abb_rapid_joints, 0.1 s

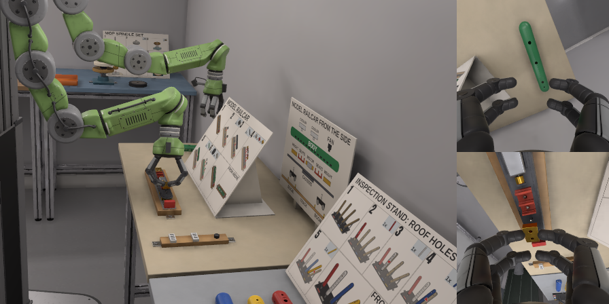R joints -19 8 6 95 102 146 130, 465 -147 67, 3 -32 -95, 100 6 0, 18, tips 18 -19 132, 18 15 131, -18 11 130, -18 -11 130. L joints 21 21 42 42 132 132 6, 576 384 150, -1 -1 -100, 26 97 -1, 47, tips 18 31 131, 18 -32 131, -18 -31 131, -18 31 131. Torso joints 830. Base. Camera 589 -1543 681, 3 94 -33, 100 0 9
T_ROB_R: MoveAbsJ [-19.1,7.6,5.8,94.8,101.9,145.9,130.2], vmax, fine, tool0;
T_ROB_R: g_MoveTo 17.5;
T_ROB_R: Set_thumb [18.4,-18.6,131.5];
T_ROB_R: Set_index [18.4,14.9,131.4];
T_ROB_R: Set_middle [-18.4,11.0,129.9];
T_ROB_R: Set_ring [-18.4,-10.7,129.7];
T_ROB_L: MoveAbsJ [20.8,20.5,42.1,41.5,132.0,131.9,5.9], vmax, fine, tool0;
T_ROB_L: g_MoveTo 46.5;
T_ROB_L: Set_thumb [18.4,31.0,130.8];
T_ROB_L: Set_index [18.4,-31.6,130.8];
T_ROB_L: Set_middle [-18.4,-31.2,130.8];
T_ROB_L: Set_ring [-18.4,31.0,130.7];
Set_torso [830.5];
Set_base [0.0,0.0,0.0];

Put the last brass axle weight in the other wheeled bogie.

T_ROB_R: MoveAbsJ [-19.1,7.7,5.8,94.8,101.9,145.9,130.2], vmax, fine, tool0;
T_ROB_R: g_MoveTo 2.3;
T_ROB_R: Set_thumb [18.4,-16.1,130.4];
T_ROB_R: Set_index [18.4,11.0,129.4];
T_ROB_R: Set_middle [-18.4,10.5,130.1];
T_ROB_R: Set_ring [-18.4,-10.3,129.9];
T_ROB_L: MoveAbsJ [21.7,20.4,33.1,45.9,137.1,123.2,23.8], vmax, fine, tool0;
T_ROB_L: g_MoveTo 46.4;
T_ROB_L: Set_thumb [18.4,30.1,131.2];
T_ROB_L: Set_index [18.4,-31.8,130.8];
T_ROB_L: Set_middle [-18.4,-31.3,130.8];
T_ROB_L: Set_ring [-18.4,31.1,130.6];
Set_base [0.1,-0.1,0.0];
